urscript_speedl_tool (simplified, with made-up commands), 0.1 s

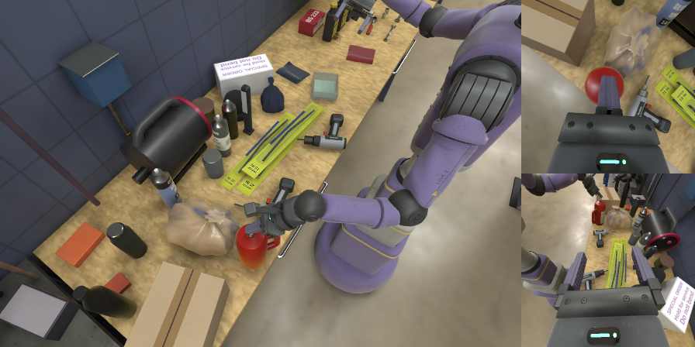R 252 456 816, -51 27 -82, -86 -26 44, 68. L -31 664 267, -73 68 -2, -2 0 100, 0. Camera 880, -1 84 54, 100 1 0

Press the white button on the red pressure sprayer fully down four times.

right: speedl(in_tool([0.000, 0.002, 0.003, 0.00, 0.00, 0.00]), a=5)
right: rq_move(0)
left: speedl(in_tool([0.025, -0.004, -0.028, 0.00, 0.00, 0.00]), a=5)
left: rq_move(255)
